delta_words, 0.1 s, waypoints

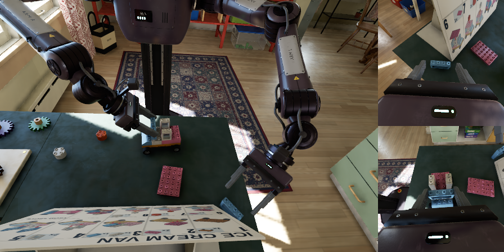R -68 458 437, 71 69 13, 19 0 -98, 63. L 187 477 221, -55 71 -45, -64 -1 77, 76. Base. Camera 553, 7 72 69, 99 -10 0

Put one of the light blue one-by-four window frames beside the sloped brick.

R down 2 tipaway 0 close 10 L up 1 B500500500
